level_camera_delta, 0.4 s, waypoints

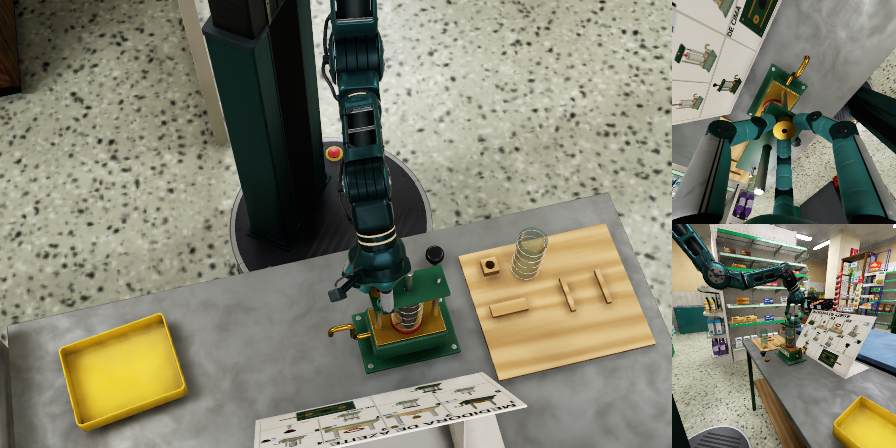R 18 1442 665, 0 100 0, -23 0 97, 24, tips 0 -20 152, 18 11 152, -17 10 152. Base. Camera 1668, -3 88 48, 100 4 0

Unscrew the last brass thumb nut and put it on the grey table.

R500500500500456500482t500507496i487492493m512493493 B500500500
